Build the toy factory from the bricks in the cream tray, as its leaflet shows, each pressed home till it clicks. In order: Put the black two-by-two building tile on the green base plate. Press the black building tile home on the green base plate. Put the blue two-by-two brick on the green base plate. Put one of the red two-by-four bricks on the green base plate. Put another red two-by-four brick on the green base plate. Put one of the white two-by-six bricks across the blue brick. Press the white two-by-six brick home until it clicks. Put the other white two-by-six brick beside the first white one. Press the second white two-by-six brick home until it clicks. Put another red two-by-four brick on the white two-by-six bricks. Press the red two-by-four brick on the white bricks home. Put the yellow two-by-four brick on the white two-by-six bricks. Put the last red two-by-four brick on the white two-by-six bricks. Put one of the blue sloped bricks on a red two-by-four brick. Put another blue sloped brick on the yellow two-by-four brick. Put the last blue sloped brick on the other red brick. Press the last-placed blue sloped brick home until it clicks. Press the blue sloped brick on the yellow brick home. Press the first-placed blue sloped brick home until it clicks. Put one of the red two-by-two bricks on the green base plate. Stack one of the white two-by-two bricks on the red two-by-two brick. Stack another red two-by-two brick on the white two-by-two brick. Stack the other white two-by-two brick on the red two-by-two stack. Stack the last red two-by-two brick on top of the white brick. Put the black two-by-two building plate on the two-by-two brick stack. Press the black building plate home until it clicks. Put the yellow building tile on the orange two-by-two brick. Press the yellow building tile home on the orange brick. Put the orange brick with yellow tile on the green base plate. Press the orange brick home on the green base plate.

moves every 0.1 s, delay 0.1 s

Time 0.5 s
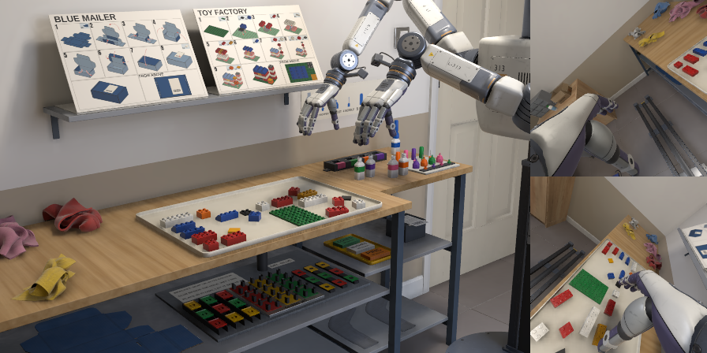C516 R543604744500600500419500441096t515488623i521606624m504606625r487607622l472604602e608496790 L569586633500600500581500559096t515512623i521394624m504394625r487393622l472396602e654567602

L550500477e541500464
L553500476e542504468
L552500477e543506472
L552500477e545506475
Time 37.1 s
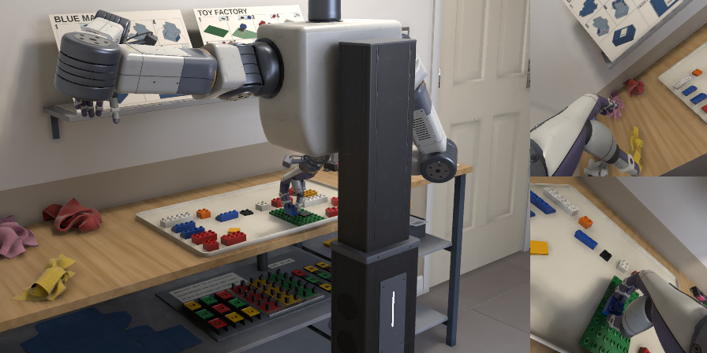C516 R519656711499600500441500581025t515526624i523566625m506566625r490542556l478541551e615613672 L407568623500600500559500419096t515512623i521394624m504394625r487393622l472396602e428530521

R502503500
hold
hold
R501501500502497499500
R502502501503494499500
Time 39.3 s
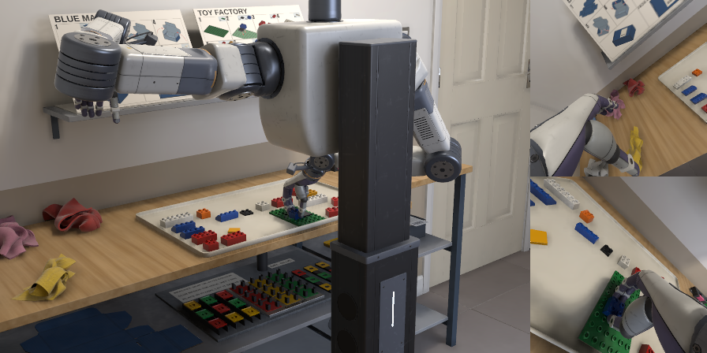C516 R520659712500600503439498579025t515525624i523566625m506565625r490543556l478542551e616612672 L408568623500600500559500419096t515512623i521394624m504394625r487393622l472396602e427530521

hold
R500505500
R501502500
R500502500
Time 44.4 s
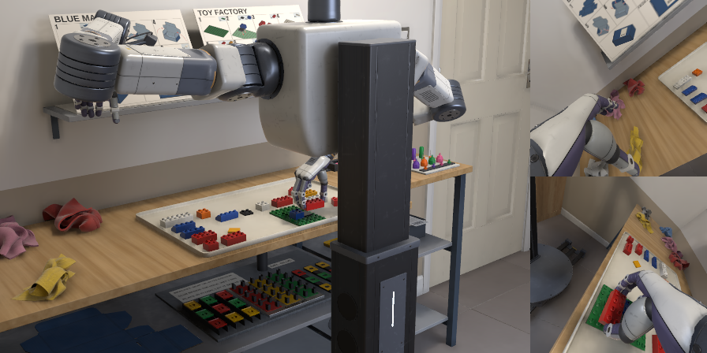C516 R530653707500600500418500443057t515510624i523582625m506582625r490541558l479540552e624581706 L407568623500600500559500419096t515512623i521394624m504394625r487393622l472396602e427530521

R496515497r500501499l500501499
R500509499500500500500
hold
Rr499501499l500501499
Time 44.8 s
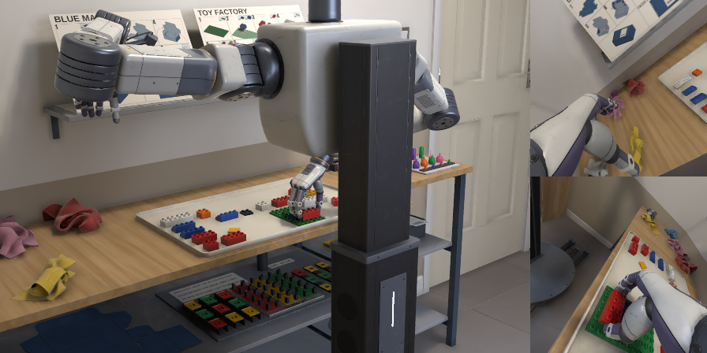C516 R529657706500600500418500442057t515510624i523582625m506582625r490542557l478541551e622584706 L407568623500600500559500419096t515512623i521394624m504394625r487393622l472396602e427530521

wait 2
R500501502501499501500
R499503503502499501500
R499503502502499501500
R500503501
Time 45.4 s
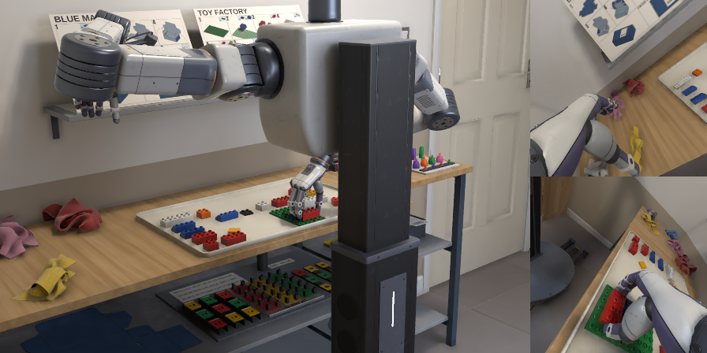C516 R528658707499600502419500441057t515510624i523582625m506582625r489542556l478542551e622585706 L407568623500600500559500419096t515512623i521394624m504394625r487393622l472396602e427530521

hold
R500501501
R500501502
R499501502
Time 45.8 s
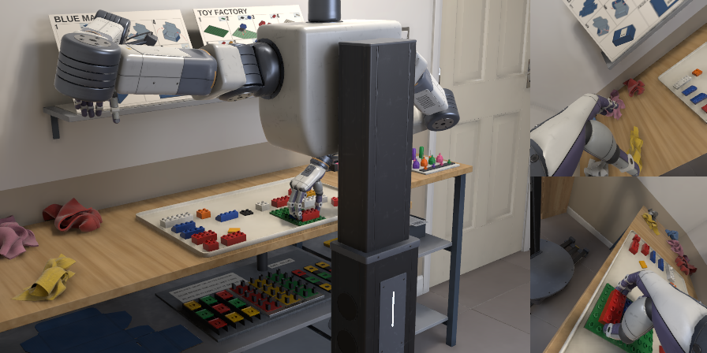C516 R528659707499600502419500441057t515510624i523582625m506582625r489542556l478542551e622585706 L407568623500600500559500419096t515512623i521394624m504394625r487393622l472396602e427530521

R499501501
R499501500
hold
R500501499
R500502500
R500503500
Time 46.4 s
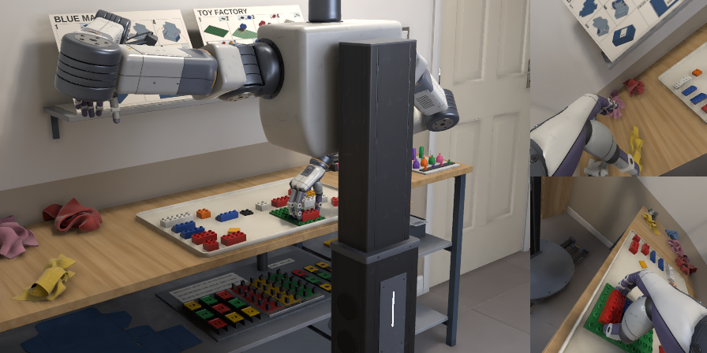C516 R528659707499600502419500441057t516510624i523582625m506582625r489542556l478542551e621585706 L407568623500600500559500419096t515512623i521394624m504394625r487393622l472396602e427530521

R500507500
R500511500
R500513500
R501514501
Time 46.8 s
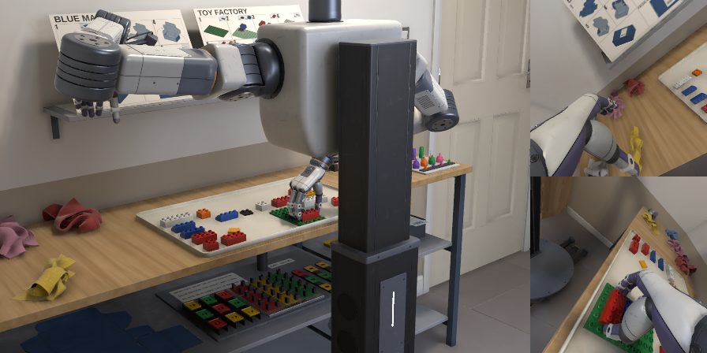C516 R528659707498600502419500441057t515509624i523581625m506581625r489542556l478542551e621586705 L408568623500600500559500419096t515512623i521394624m504394625r487393622l472396602e427530521

R501512501
hold
R501507501
R501502501
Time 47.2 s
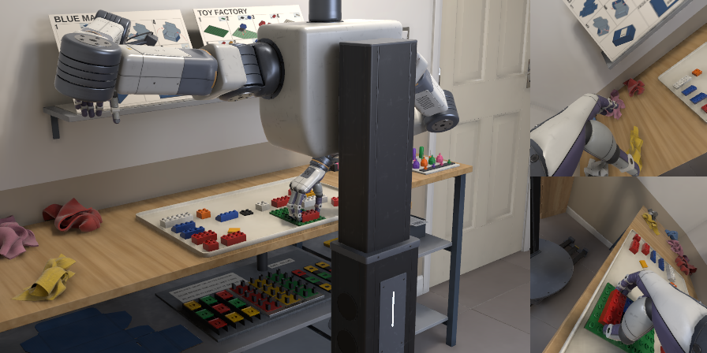C516 R528660707498600502419500441057t515509624i523581625m506581625r489542556l478542551e621586705 L408568623500600500559500419096t515512623i521394624m504394625r487393622l472396602e427530521

R501501501
hold
hold
Rt502534494i499483498m500484497r500501500
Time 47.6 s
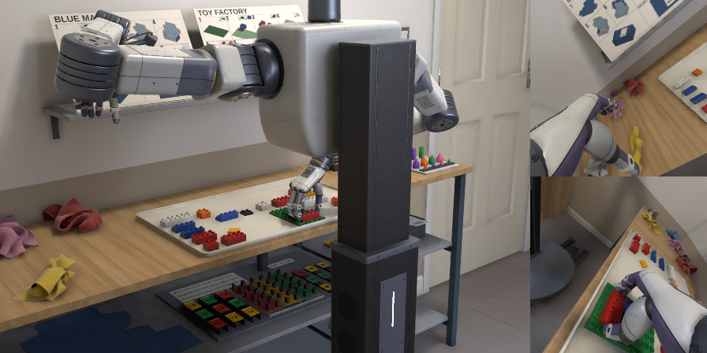C516 R528660707499600502419500441057t515509624i523581625m506581625r489542556l478542551e621585705 L407568623500600500559500419096t515512623i521394624m504394625r487393622l472396602e427530521

R500501501t500512499i500494499m500494499r500501500
R500500501t500499500i500501500m500501500r500499500
R501498500t500497500i500503500m500503500r500499500
R501489500t500495500i500505500m500504500
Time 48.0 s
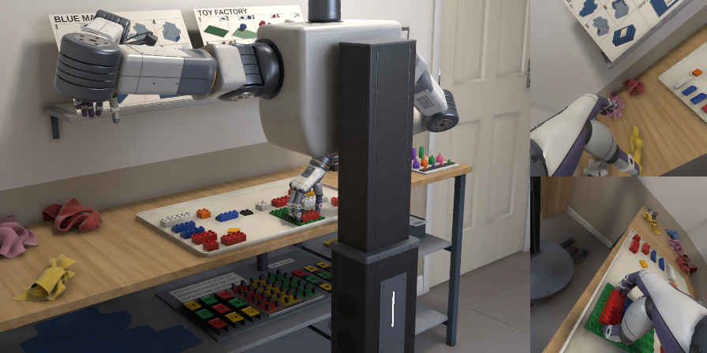C516 R528659707499600502419500441062t515506624i523584625m506584625r490542556l478542551e621585706 L407568623500600500559500419096t515512623i521394624m504394625r487393622l472396602e427530521

R499481502t500486499i500514500m500516500r500499504l501498503
R492479515t500489500i500512500m500512500l500499503
R486484530t500495500i500506500m500507500r500499507l501498506
R481490540499499500500t500501500l500499503
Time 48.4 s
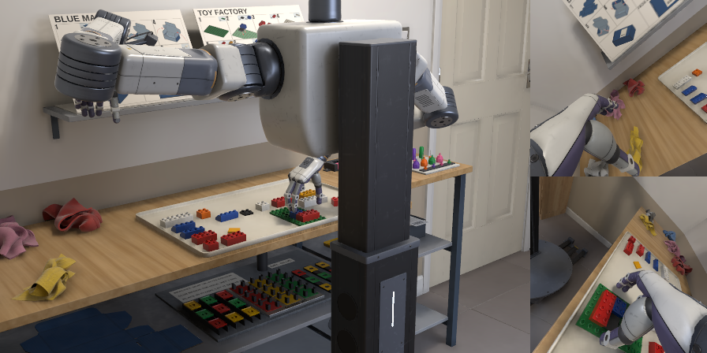C516 R526651714499600502419500441086t515495624i523596625m506596625r490541561l478540554e619584708 L407568623500600500559500419096t515512623i521394624m504394625r487393622l472396602e427530521

R479496544499499499500t500503500r500500504l501498503
R479499545499499499500l501499503
R480500544r500500502l501500502
R480500542500499500500l500500502
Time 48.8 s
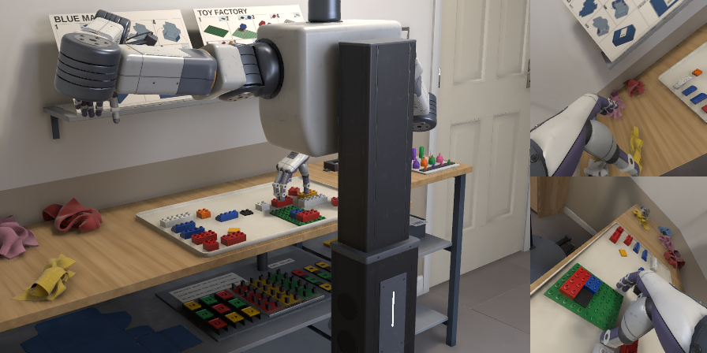C516 R517650733499600500420500440083t515498624i523596625m506596625r490540565l479539558e606588714 L407568623500600500559500419096t515512623i521394624m504394625r487393622l472396602e427530521

R481501539500499500500
R485505532l500500501
R489508524
R494510514
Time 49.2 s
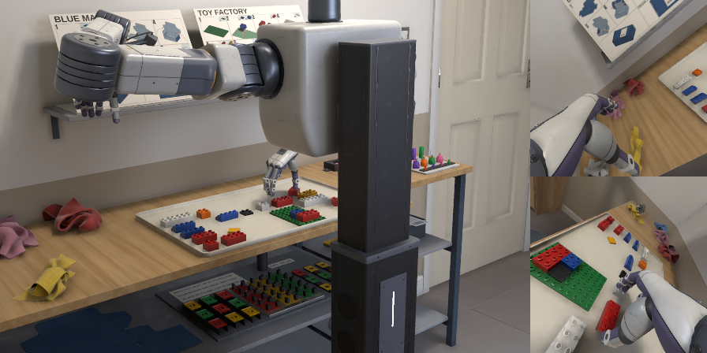C516 R511652746499600500421499439083t515498624i523596625m506596625r490540566l479539560e592589717 L407568623500600500559500419096t515512623i521394624m504394625r487393622l472396602e427530521

R497510506
hold
R500502500
hold
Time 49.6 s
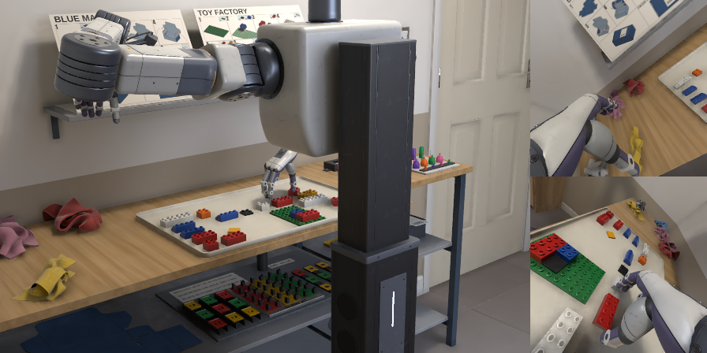C516 R510655748499600500421500439083t515498624i523596625m506596625r490540566l479539560e590590717 L407568623500600500559500419096t515512623i521394624m504394625r487393622l472396602e427530521

hold
R501509500500500499500t500507500i500495500m500495500
R501517500
R501515499t500507500i500495500m500495500
R500508500t500506500i500495500m500495500
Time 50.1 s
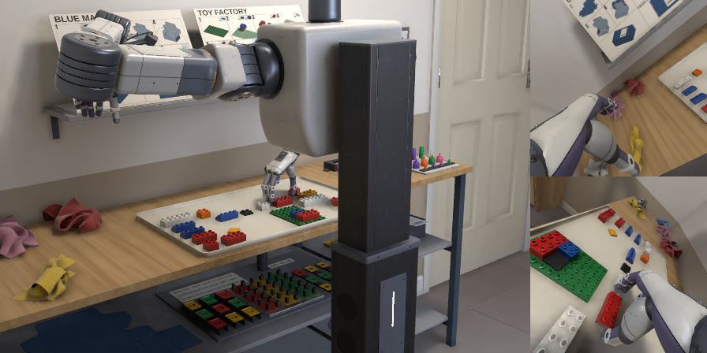C516 R510659748500600500421500439073t515504624i523591625m506592625r490540566l479539560e588592716 L407568623500600500559500419096t515512623i521394624m504394625r487393622l472396602e427530521

R500503500t499506500i500495500m500495500
Rt499506500i500495500m500495500
Rt500505500i500495500m500495500
Rt500500501i501500500m500495500
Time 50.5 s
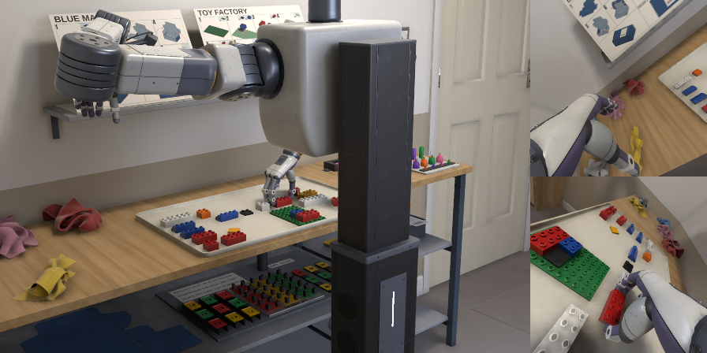C516 R510660748500600500421500439062t515510624i523586625m506586625r490540566l479539560e588592716 L407568623500600500559500419096t515512623i521394624m504394625r487393622l472396602e427530521

Rt501508500i500496500m500497499
Rt502526497i499489500m500490498r500500498l501501498
Rt503540490i498481498m500483496r500500497
R500498499t503542488i498479497m499480495l501500497
R501491496t503542488i499477497m499478495r500500497l500500497e507494503
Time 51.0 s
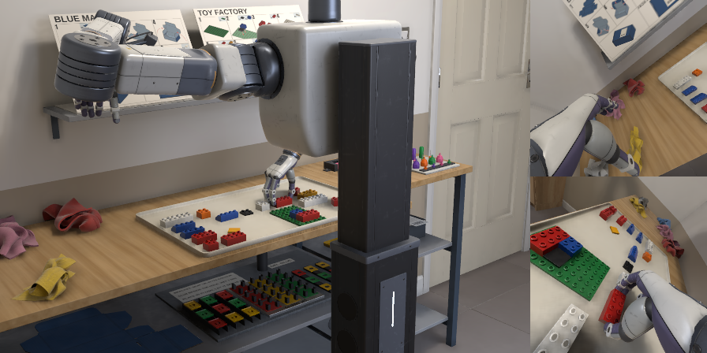C516 R510660748500600500421500439057t515512624i523585625m506585625r490540564l479540558e588592716 L407568623500600500559500419096t515512623i521394624m504394625r487393622l472396602e427530521

R503485490r500500497
R508485477r500500497l500500498
R512489464499501500500r500500497l501501498
R514494458499502500500
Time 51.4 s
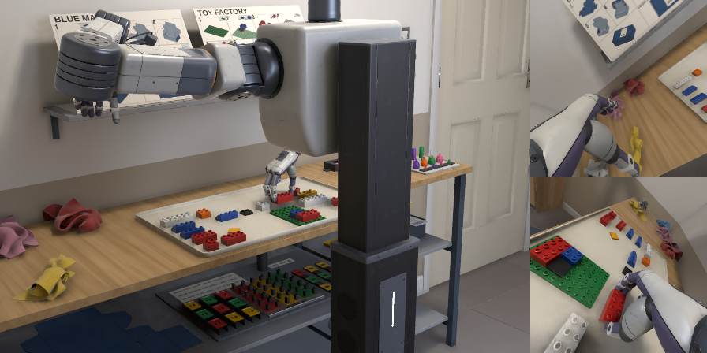C516 R512655741500600500421501439057t515513625i524585625m506585625r490540560l479540555e598590715 L407568623500600500559500419096t515512623i521394624m504394625r487393622l472396602e427530521

R513498458r500501497l500501498
R511502465500501501500
R508505474
R505507483r500501499l500501499
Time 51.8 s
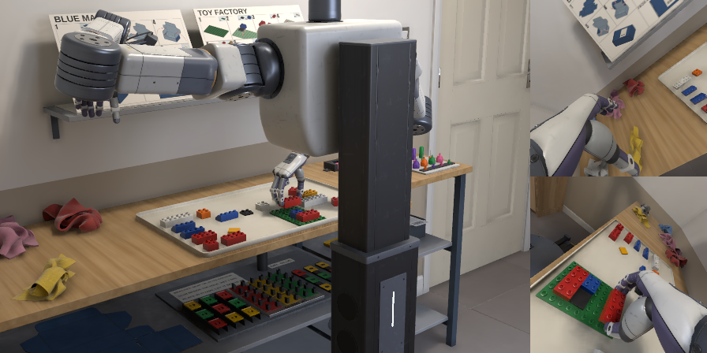C516 R517655725500600500419500441057t515513625i524585625m506585625r490541557l479541552e609589711 L407568623500600500559500419096t515512623i521394624m504394625r487393622l472396602e427530521

R503508491
R501505498
Rr499501499l500500499
hold
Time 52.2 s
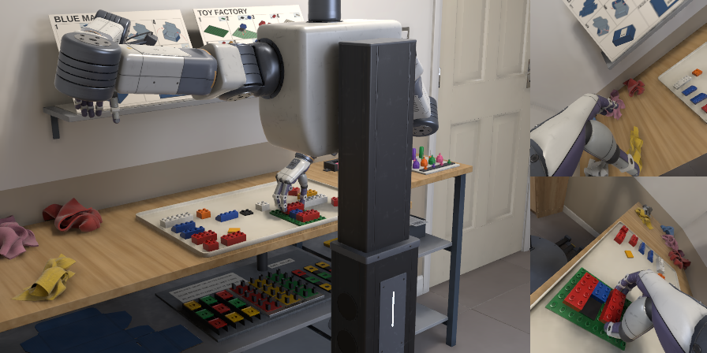C516 R518657721500600500419500441057t515513625i524585625m506585625r490542557l478542551e609590710 L407568623500600500559500419096t515512623i521394624m504394625r487393622l472396602e427530521

R500500500
hold
R502501500499501499500
R503502500498501498500
R502503500
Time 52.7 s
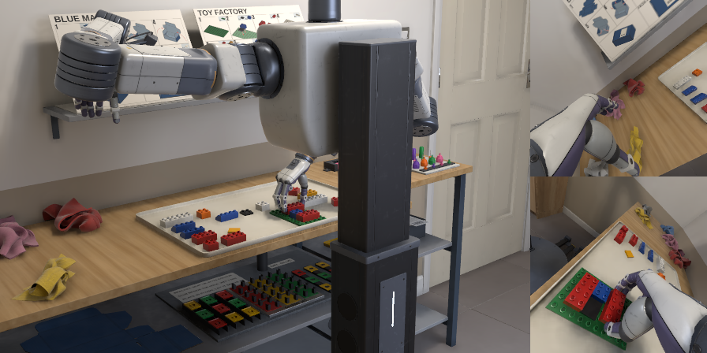C516 R519657721501600499419500442057t515513625i524585625m506585625r489542556l478542551e609590710 L407568623500600500559500419096t515512623i521394624m504394625r487393622l472396602e427530521

R500503500
R500502499
R500502498
hold
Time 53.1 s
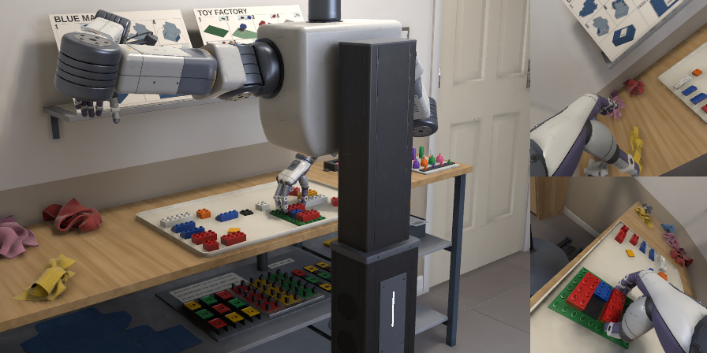C516 R519658721501600499419500442057t514512625i524584626m506585625r489542556l478542551e609590710 L407568623500600500559500419096t515512623i521394624m504394625r487393622l472396602e427530521

R501502498
R502502499
R502502500
R501502501
R500503501
hold
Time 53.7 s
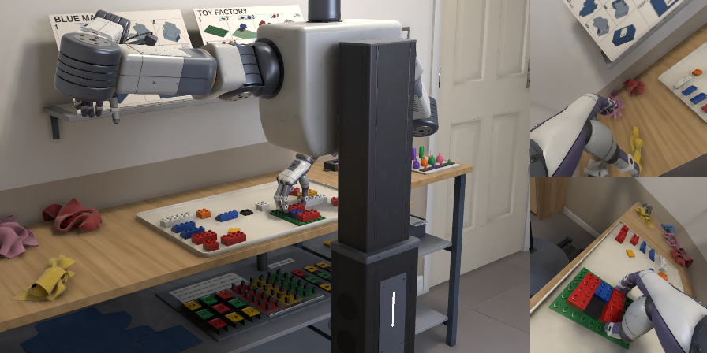C516 R519658721501600498419500442057t514512624i524584626m506585625r489542556l478542551e609590710 L407568623500600500559500419096t515512623i521394624m504394625r487393622l472396602e427530521

R500504500
R500508499
R500512499
R501514500
R501516500
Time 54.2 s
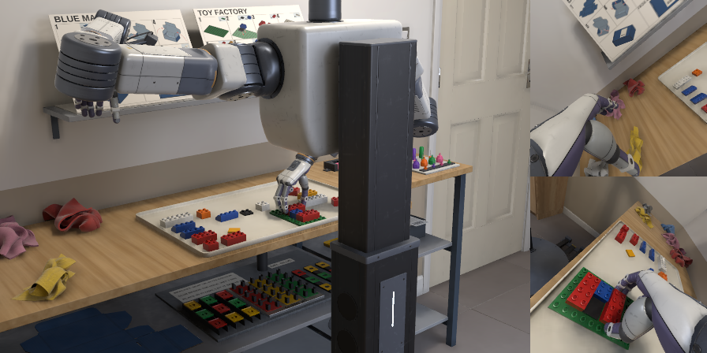C516 R519658721501600499419500442057t514512624i524583625m506584625r489542556l478542551e609590710 L408568623500600500559500419096t515512623i521394624m504394625r487393622l472396602e427530521

R501517500
R502516500499500499500
R502510500
R502505500
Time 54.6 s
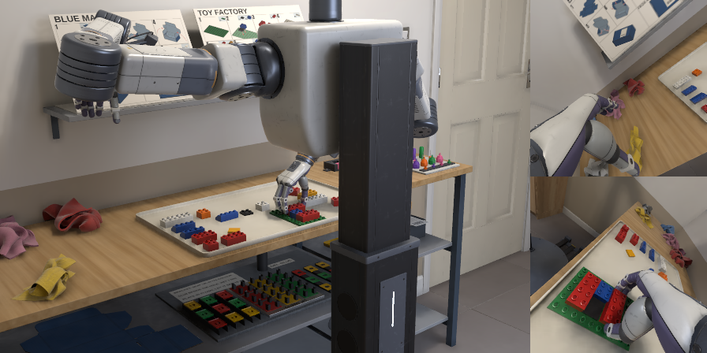C516 R519659721500600499419499442057t514511624i524583625m506583624r489542556l478542551e609591710 L408568622500600500559500419096t515512623i521394624m504394625r487393622l472396602e428530521

R502504500
hold
hold
R501503500
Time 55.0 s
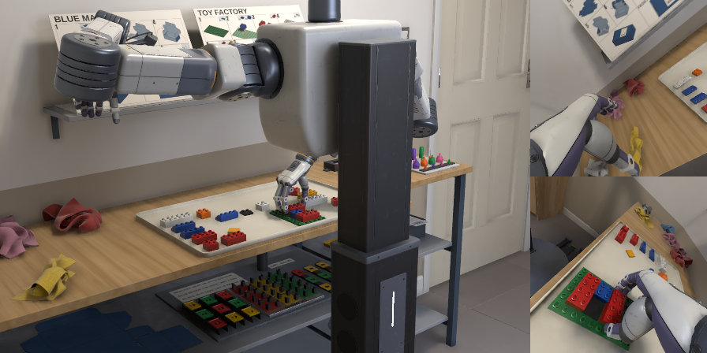C516 R519658721501600498419500442057t514511624i524583625m506583624r489542556l478542551e609590710 L407568623500600500559500419096t515512623i521394624m504394625r487393622l472396602e427530521

R500501500500501500500
R500501499
hold
R501501498
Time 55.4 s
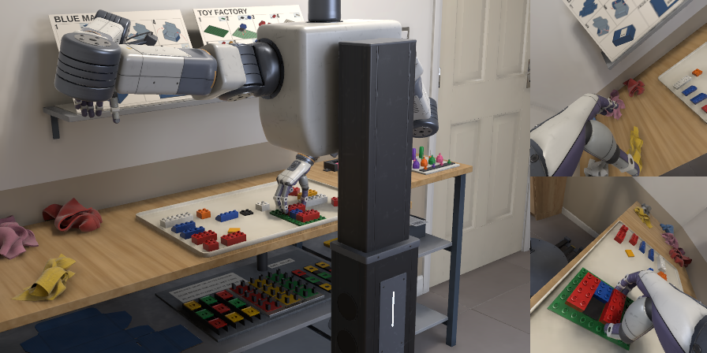C516 R519658721500600498418499443057t514511624i524583625m506583625r489542556l478542551e610590709 L407568623500600500559500419096t515512623i521394624m504394625r487393622l472396602e427530521

hold
R501501500
R501501501
R501501502
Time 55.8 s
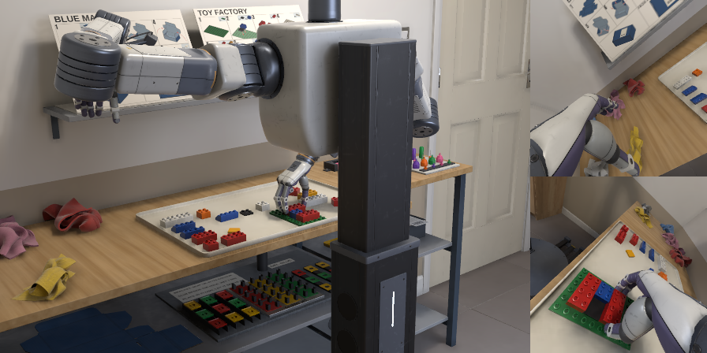C516 R519658720501600498418499443057t514511624i524583625m506584625r489542556l478542551e610590709 L407568623500600500559500419096t515512623i521394624m504394625r487393622l472396602e427530521

R500502502
R500502501
R500503500
R500507500
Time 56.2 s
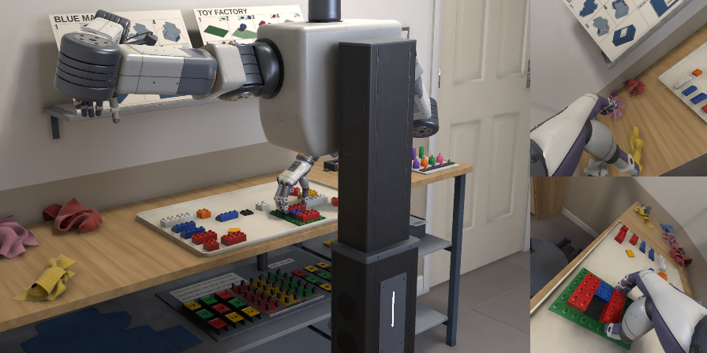C516 R519659721501600498418499443057t514511624i524583625m506584625r489542556l478542551e610590709 L407568623500600500559500419096t515512623i521394624m504394625r487393622l472396602e427530521

R500511500
R500513500
R500514500
R501513500
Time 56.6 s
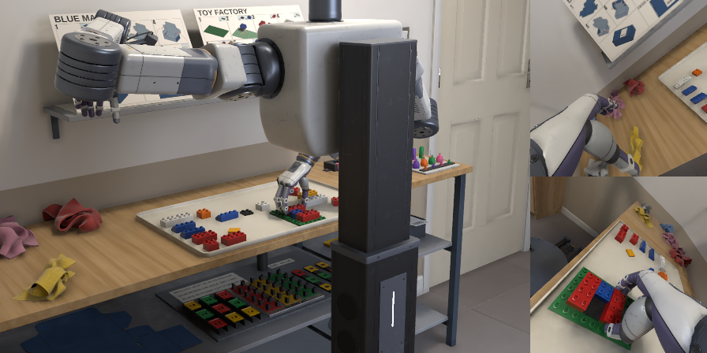C516 R519660721500600498418499443057t514511624i524583625m506583624r489542556l478542551e609591709 L408568623500600500559500419096t515512623i521394624m504394625r487393622l472396602e427530521

hold
R501507500
R501502500
R500502500
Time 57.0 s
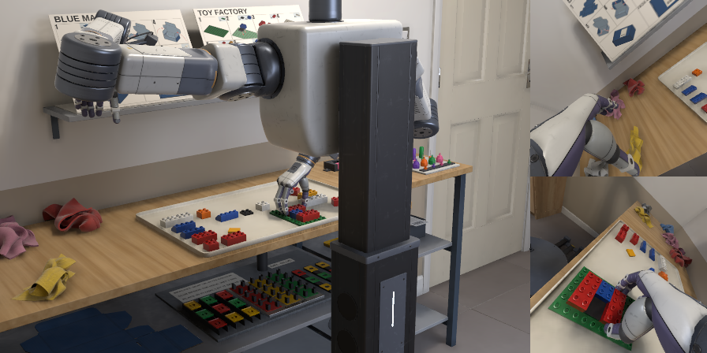C516 R519659721500600498418499443057t514511624i524583625m506583624r489542556l478542551e610591709 L408568623500600500559500419096t515512623i521394624m504394625r487393622l472396602e427530521

R500502500
hold
hold
Rt503533493i498484498m500485497
